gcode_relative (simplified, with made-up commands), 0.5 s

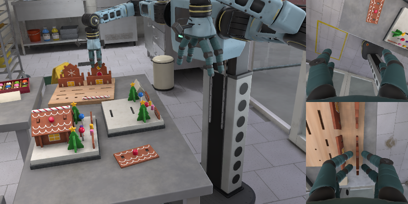R 336 -476 110, -1 0 -100, -47 -88 0, 18, tips 18 -16 132, 19 18 131, -19 19 131, -19 -18 131. L 358 327 301, 0 0 -100, 0 -100 0, 112, tips 19 66 131, 19 -66 131, -19 -66 131, -19 66 131. Base. Camera 916 945 563, -49 -77 -41, -83 56 -4

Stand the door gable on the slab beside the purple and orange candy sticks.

T1 G91 G1 X-0.3 Y0.5 Z-7.6 A0.0 B0.0 C0.0 S0.0
T1 M100 (thumb) 0.0 9.0 0.1
T1 M100 (index) 0.0 -8.3 0.0
T1 M100 (middle) 0.0 -8.4 -0.4
T1 M100 (ring) 0.0 7.0 0.0
